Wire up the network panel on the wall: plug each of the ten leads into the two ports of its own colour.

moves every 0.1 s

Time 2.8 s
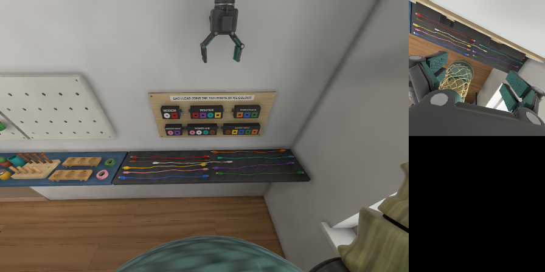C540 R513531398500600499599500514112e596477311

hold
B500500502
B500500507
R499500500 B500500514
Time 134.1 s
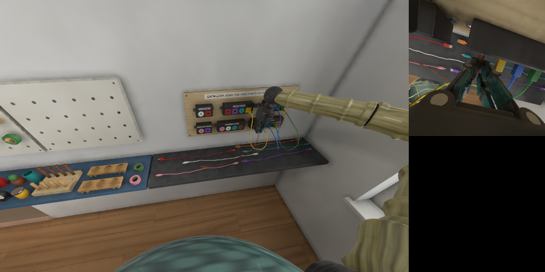C540 R580628417498599515599499517012e657559317

R498497509
R499501507
R499501507
R499500507
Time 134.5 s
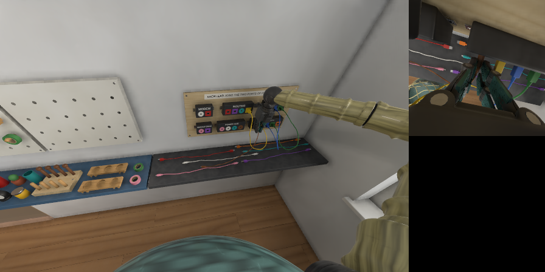C540 R579628418498599516599499516012e657559318

hold
hold
R500500502
R500500499
R500499498
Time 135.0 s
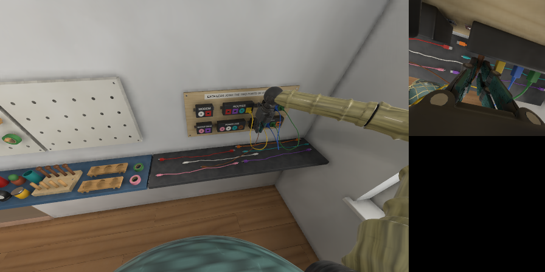C540 R580628417498598517599499516012e658559316

R500499498
R500499498
hold
R500499499
R500499503
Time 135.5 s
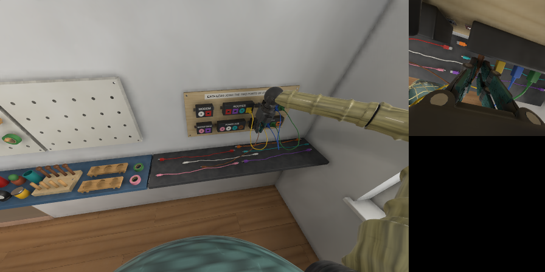C540 R580628417498598518599499516012e658559316

R499499507
R500500504
R500500500501501500518
R500500499
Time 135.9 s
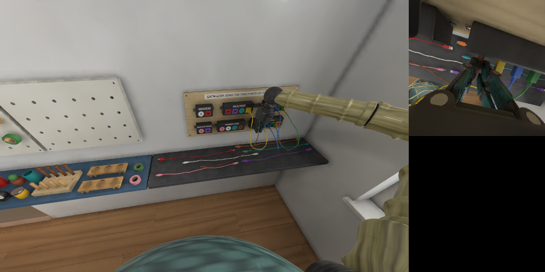C540 R580628418498599517599499516017e658558316

hold
hold
R500499499
hold
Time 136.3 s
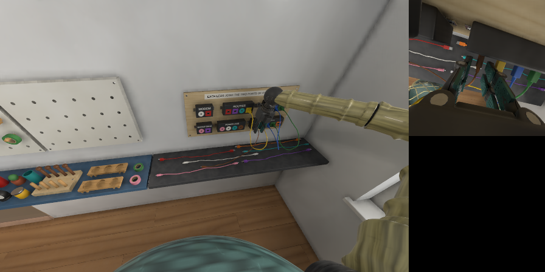C540 R580628418498598517599499516030e658559316

hold
hold
hold
R500492493e504503495
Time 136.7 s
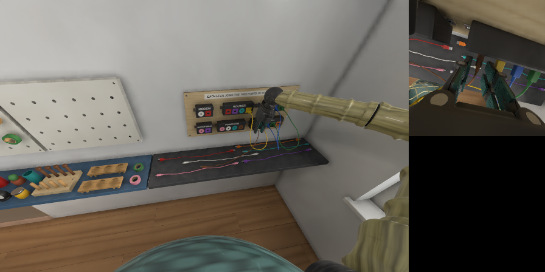C540 R580628417498598517599499516030e658559316

R501484486
R503480478
R504478472
R504478462
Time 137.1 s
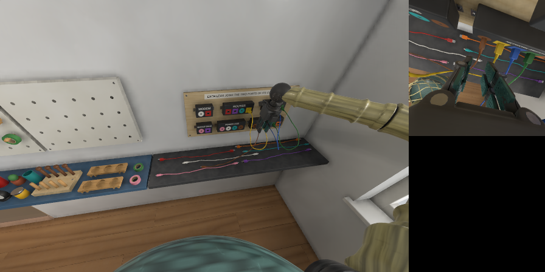C540 R581619407498598518599499516030e662559309

R503480455500499500500
R499486453499497500500e516510472
R493493456498494500500
R487501462497488499500
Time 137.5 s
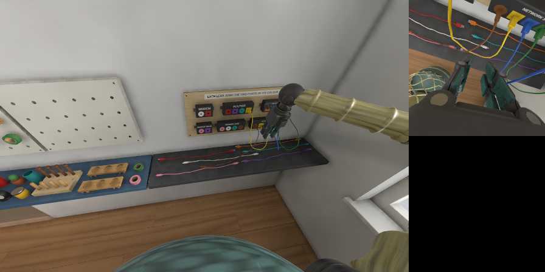C540 R580614388497598517597499523030e669562297

R483505468497483499500
R478510473497482499500
R474515475497482499500
R470519479497481499500
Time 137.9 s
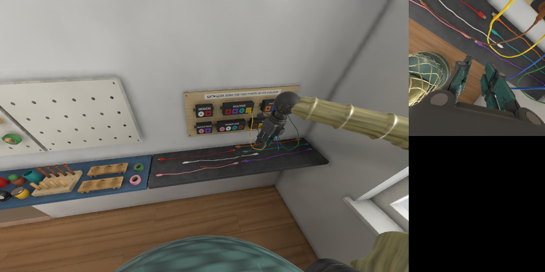C540 R572618377495599513589499545030e670562296

R467521485497481499500
R466524490498481499500
R465525495498482499500e484497529
R464526499498482499500e480498534
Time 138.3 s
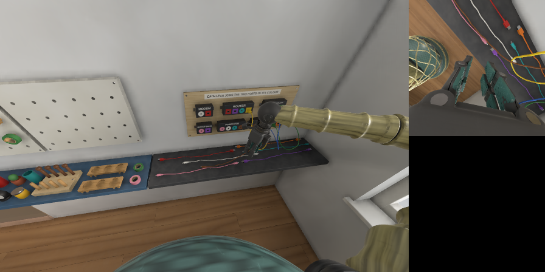C540 R556630372494600508571499570030e664560306

R462528502499482499500e477500537
R460530505499482499500
R458532507499482499500
R458531509499482499500
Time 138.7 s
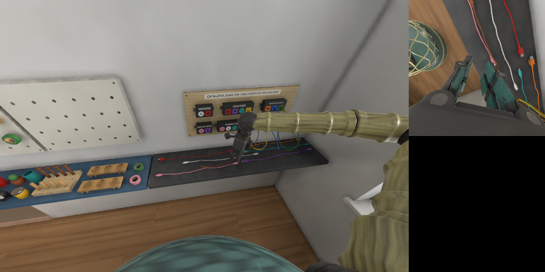C540 R539643374494600504549500587030e652559324

R458530510499483499503e464504541
R460527511499483499500e464507538
R463524510500482499505e463505534
R465523510500482498500e463506532
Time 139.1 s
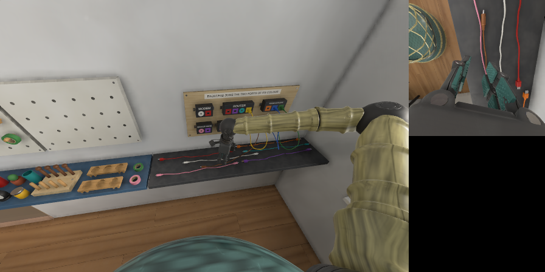C540 R524654378496600501528500596036e635561341

R464523511500482498503e461507531
R463523513500482498500e461508529
R465522512501483498500e462511526
R472518509501487499500e470508519
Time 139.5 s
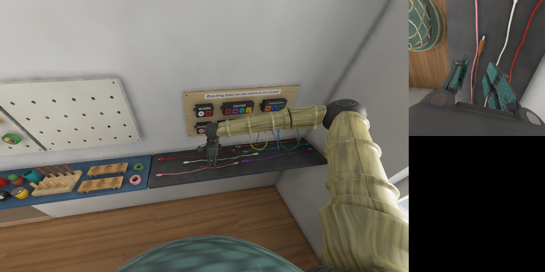C540 R507665383500600499498501600039e618565354

R481512507500491499500e478505513
R491505504500495500500
hold
R500499500
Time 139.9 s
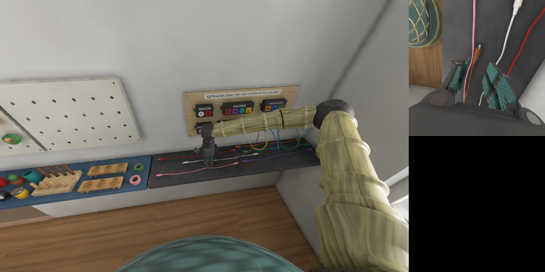C540 R503668385500600499492501600039e612567357

hold
hold
hold
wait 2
R499509496500502500481
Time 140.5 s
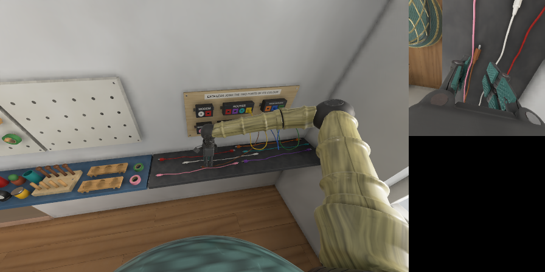C540 R503667385500600500492500600039e612567357

R498517493500504500500
R498520494
R499518497e498510502
R499511499e499509501
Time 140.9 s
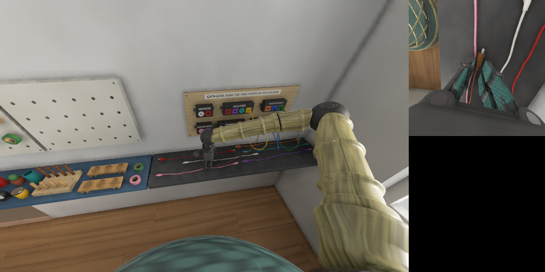C540 R503675383500600500496500600020e610570358

hold
hold
hold
hold
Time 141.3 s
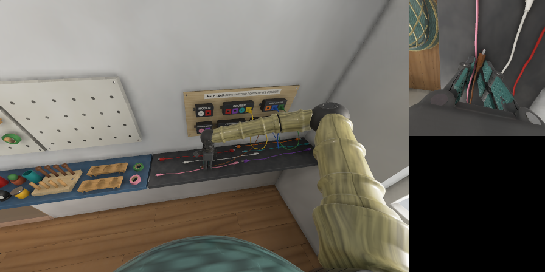C540 R502674383499600499495501600020e611570358

R499504501500500499480
hold
hold
R500504501501501499500
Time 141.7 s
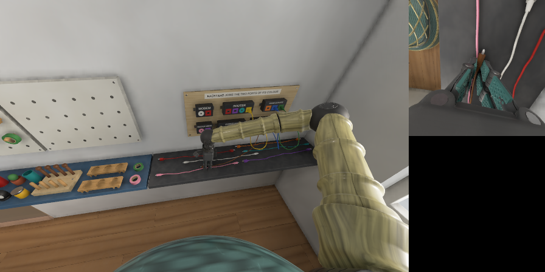C540 R502674383499600499495501600012e611570358

hold
hold
R500494501
R500484501
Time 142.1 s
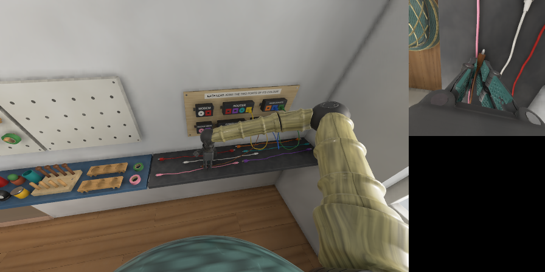C540 R503672382500600499496501600012e611569358

R501477500501502500500e506488496
R502474498502505500500e508490495
R503478497503511501500
R504483497503516501500
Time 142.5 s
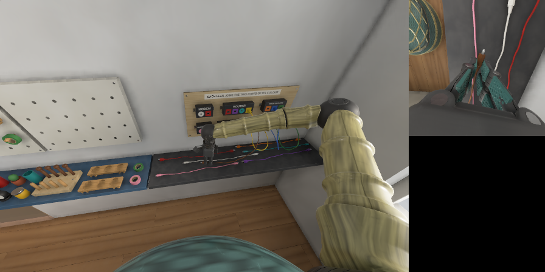C540 R504664382499600503508497600012e614565356

R505484497504518501500
R507482497504518501500
R511481497504518501500e515492490
R515480497505518501500e517493488
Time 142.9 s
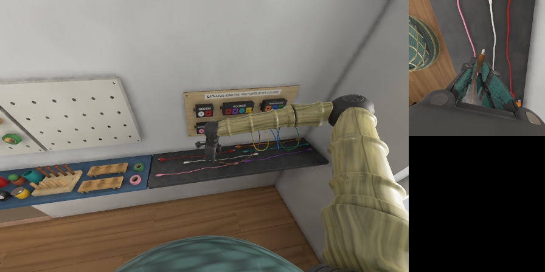C540 R508656381499599510535491593012e619560352

R520478498504518500500e519491486
R523477500504518500500
R526476500504518499500
R530475500504518498500
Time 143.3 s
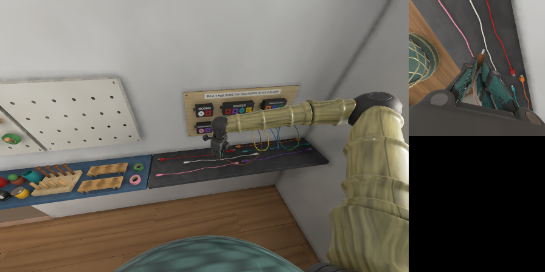C540 R518645381503599516558485580012e628555346

R534473501503518498500e524490479
R536473503503518499500e525493477
R535475504503518499500e522493478
R534476505504518498500e520493479
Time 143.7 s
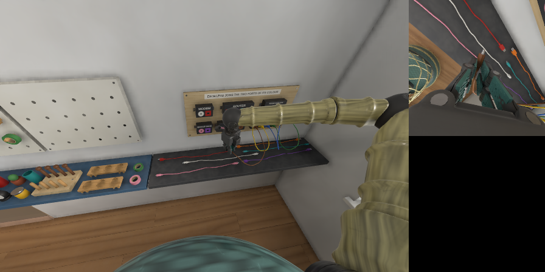C540 R534634382509598520578481560012e639551336

R533478507504518497500e517494482
R532480510504518497500e513494485
R533483517504518496500e511496488
R532487522505517495500
